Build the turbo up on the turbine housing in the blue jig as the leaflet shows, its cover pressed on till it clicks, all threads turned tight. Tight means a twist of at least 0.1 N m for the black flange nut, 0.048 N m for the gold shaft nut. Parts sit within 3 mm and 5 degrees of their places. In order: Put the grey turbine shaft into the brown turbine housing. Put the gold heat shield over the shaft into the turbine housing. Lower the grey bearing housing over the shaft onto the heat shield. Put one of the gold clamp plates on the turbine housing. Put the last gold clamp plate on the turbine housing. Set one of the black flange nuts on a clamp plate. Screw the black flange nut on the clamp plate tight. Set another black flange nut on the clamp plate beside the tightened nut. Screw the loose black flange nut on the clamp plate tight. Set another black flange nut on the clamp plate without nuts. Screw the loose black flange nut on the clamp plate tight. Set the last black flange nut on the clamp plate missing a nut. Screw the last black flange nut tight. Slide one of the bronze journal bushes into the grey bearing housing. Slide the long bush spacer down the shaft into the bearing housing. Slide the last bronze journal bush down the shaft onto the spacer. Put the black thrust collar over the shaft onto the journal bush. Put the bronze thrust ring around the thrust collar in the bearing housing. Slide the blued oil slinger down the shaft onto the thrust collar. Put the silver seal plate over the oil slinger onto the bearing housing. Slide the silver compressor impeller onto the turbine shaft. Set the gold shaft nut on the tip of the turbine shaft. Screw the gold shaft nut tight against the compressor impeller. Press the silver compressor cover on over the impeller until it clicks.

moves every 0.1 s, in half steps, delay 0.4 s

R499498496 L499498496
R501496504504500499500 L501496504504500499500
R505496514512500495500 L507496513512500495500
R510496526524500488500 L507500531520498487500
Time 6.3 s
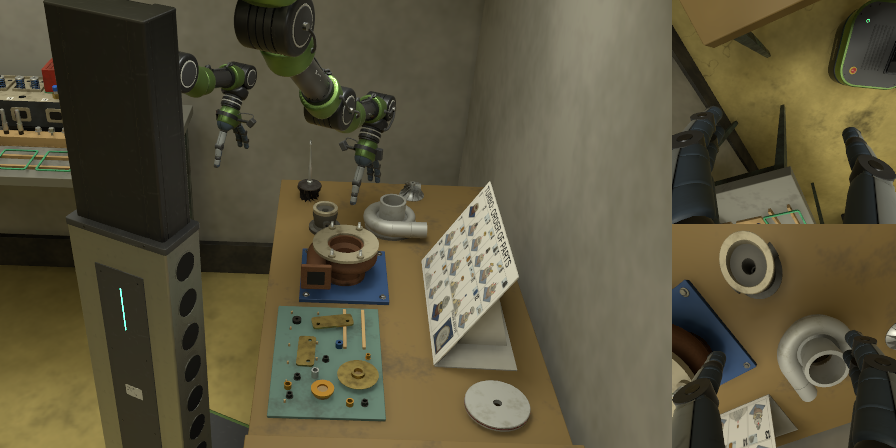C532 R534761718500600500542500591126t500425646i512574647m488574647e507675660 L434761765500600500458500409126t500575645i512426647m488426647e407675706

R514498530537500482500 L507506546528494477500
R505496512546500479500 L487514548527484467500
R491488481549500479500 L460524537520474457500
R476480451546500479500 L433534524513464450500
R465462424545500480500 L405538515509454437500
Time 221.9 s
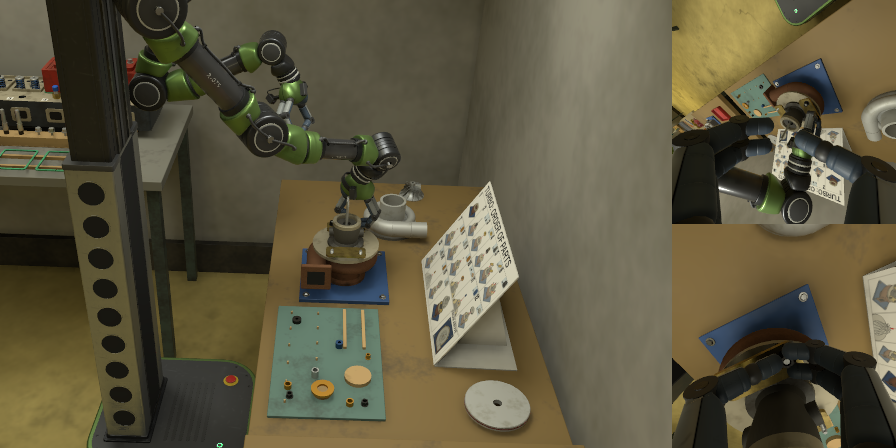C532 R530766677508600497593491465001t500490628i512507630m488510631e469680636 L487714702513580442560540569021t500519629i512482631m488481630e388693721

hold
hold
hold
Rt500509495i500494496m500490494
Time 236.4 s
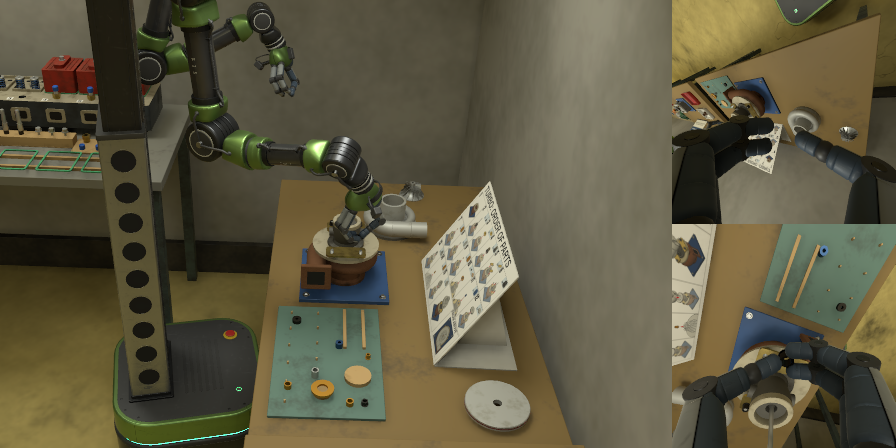C532 R528747631494600497411494455003t500489629i512510631m488509631e438698663 L478714769525581446543540581021t500519629i512482631m488481630e377693766

B500503502
B500502502
hold
hold
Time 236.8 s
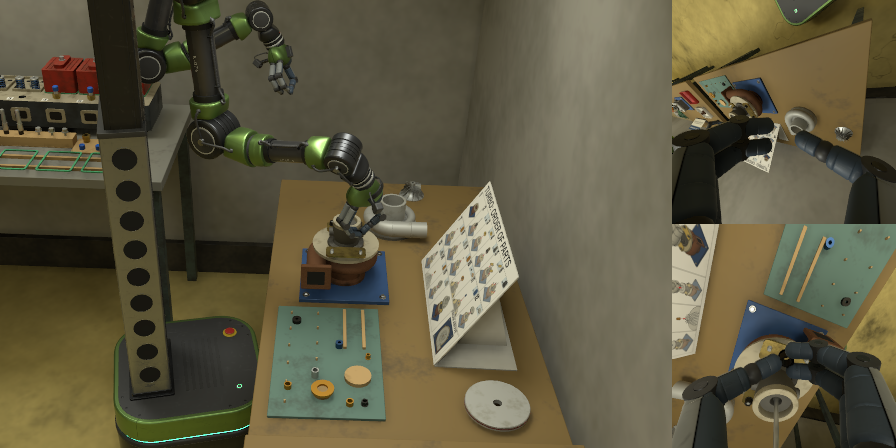C532 R528747636494600497411494454003t500489629i512510631m488509631e438698666 L477714773526580447542540581021t500519629i512482631m488481630e376693769

hold
hold
hold
hold
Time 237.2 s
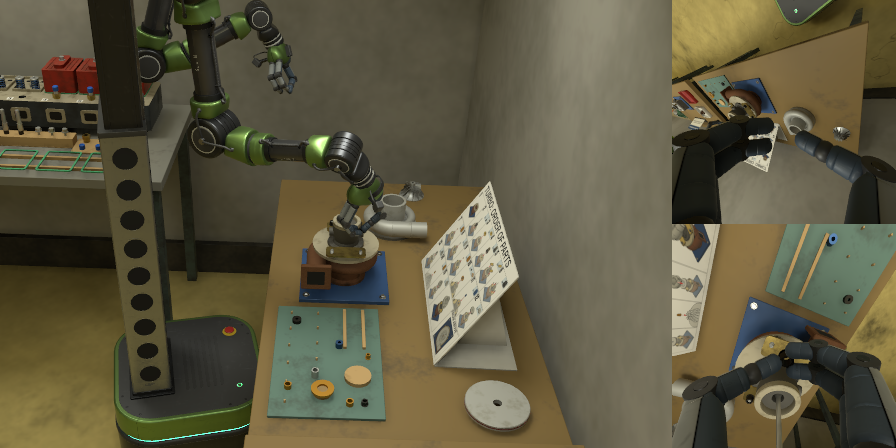C532 R529747637494600497412494454003t500489629i512510631m488509631e438698667 L476714774526581447542540582021t500519629i512482631m488481630e376693770

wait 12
R500510511
R501522521500498500500
R502540534
R503546535500496500500
R502542528
R501530516
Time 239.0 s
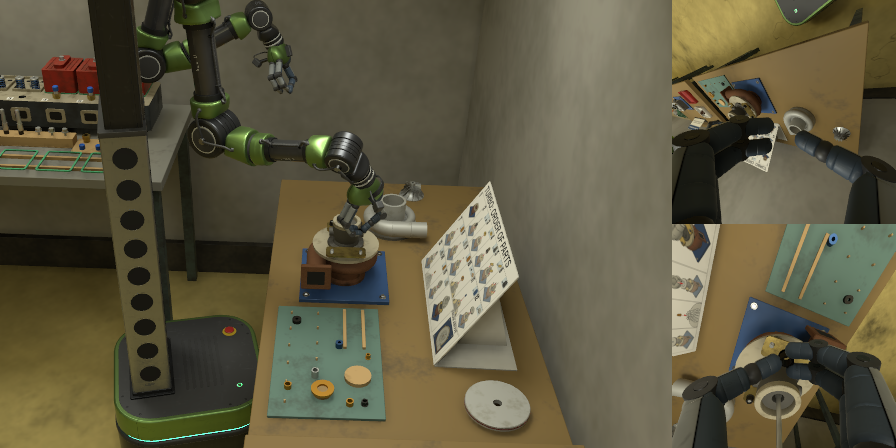C532 R529747637494600497412494454003t500489629i512510631m488509631e438698667 L476714774526581447542540582021t500519629i512482631m488481630e376693769

hold
hold
hold
hold
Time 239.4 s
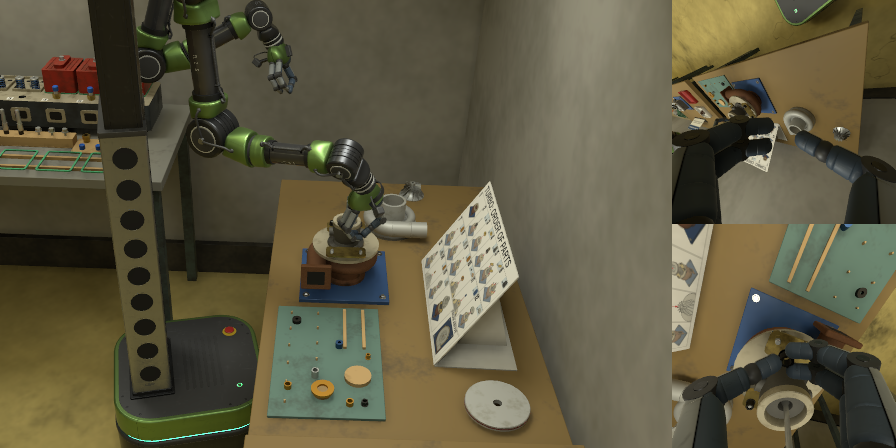C532 R529754643494600497413493452003t500489629i512510631m488509631e437698668 L476714774526581447542540582021t500519629i512482631m488481630e376693770

R499502501
R501506501
R503514503
R504520502
R504526502
